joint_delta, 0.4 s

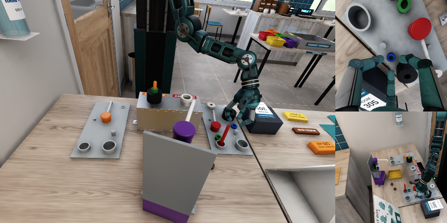R joints -51 18 66 -27 -54 -135, 399 327 52, 0 0 -100, -96 -27 0, 40, tips 0 -28 152, 25 14 152, -24 14 153. Torso joints 802. Base. Camera 898 -80 505, -77 15 -62, 12 99 10

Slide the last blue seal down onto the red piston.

R501502474492522514501t500500500i500501500m500500500 B500500500
